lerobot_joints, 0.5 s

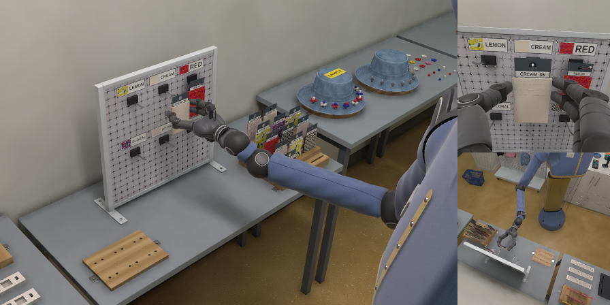R joints 3 33 1 99 22 -25 117, 878 -683 1134, 89 -46 0, -46 -89 -2, 73, tips 0 -51 177, 15 43 178, -15 44 178. Torso joints 914. Base. Camera 221 834 2076, 26 -79 -56, -94 -34 5
{"j1.pos": 3.3, "j2.pos": 33.3, "j3.pos": 0.9, "j4.pos": 98.7, "j5.pos": 22.1, "j6.pos": -25.2, "j7.pos": 116.7, "grip.pos": 48, "thumb_x.pos": 0.0, "thumb_y.pos": -51.4, "thumb_z.pos": 176.5, "index_x.pos": 15.2, "index_y.pos": 43.3, "index_z.pos": 177.9, "middle_x.pos": -15.2, "middle_y.pos": 44.1, "middle_z.pos": 177.7, "t1.pos": 914.4, "forward.pos": 0.0, "left.pos": 0.0, "turn_left.pos": 0.0}

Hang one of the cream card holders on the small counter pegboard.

{"j1.pos": 7.8, "j2.pos": 33.6, "j3.pos": -0.2, "j4.pos": 92.7, "j5.pos": 20.3, "j6.pos": -23.2, "j7.pos": 118.0, "grip.pos": 38, "thumb_x.pos": 0.0, "thumb_y.pos": -47.4, "thumb_z.pos": 175.9, "index_x.pos": 15.2, "index_y.pos": 40.2, "index_z.pos": 177.5, "middle_x.pos": -15.2, "middle_y.pos": 41.9, "middle_z.pos": 178.1, "t1.pos": 914.3, "forward.pos": 0.0, "left.pos": 0.0, "turn_left.pos": 0.0}
